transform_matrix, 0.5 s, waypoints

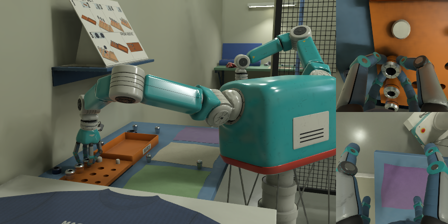R 434 -213 142, 0 0 -100, 0 100 0, 126, tips 0 -73 123, 72 0 123, 0 72 123, -72 0 123. L 368 606 39, 9 6 -99, -9 -99 -7, 26, tips 0 19 123, 21 0 123, 0 -21 123, -20 0 123. Base. Camera -801 1007 488, 82 -53 -22, -54 -84 -1
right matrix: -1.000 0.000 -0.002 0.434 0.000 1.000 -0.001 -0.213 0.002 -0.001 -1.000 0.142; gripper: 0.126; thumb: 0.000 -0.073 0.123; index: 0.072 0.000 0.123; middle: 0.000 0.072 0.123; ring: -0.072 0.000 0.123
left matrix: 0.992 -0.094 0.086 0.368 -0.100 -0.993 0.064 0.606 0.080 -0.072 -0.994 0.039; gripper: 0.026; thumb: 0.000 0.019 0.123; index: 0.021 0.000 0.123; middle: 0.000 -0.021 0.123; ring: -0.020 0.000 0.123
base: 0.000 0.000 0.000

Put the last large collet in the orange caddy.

right matrix: -1.000 0.000 -0.001 0.434 0.000 1.000 0.000 -0.213 0.001 0.000 -1.000 0.142
left gripper: 0.039; thumb: 0.000 0.027 0.123; index: 0.028 0.000 0.123; middle: 0.000 -0.028 0.123; ring: -0.028 0.000 0.123
